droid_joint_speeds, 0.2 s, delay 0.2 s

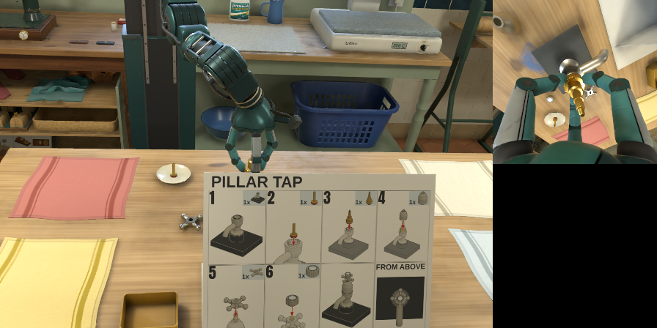R joints -13 38 59 37 -97 77, 578 177 150, 17 1 -98, 44 -89 7, 28, tips 0 -23 151, 20 11 152, -18 11 151. Torso joints 818. Base. Camera 1394 -32 716, -81 19 -55, 19 98 7

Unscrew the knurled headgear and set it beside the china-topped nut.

[0.01, 0.15, -0.30, -0.12, -0.12, -0.46, 0.91, 0.000, 0.000, 0.000, 0.000, 0.000, 0.000, 0.000, 0.000, 0.000, 0.000, 0.000, 0.000, 0.00]
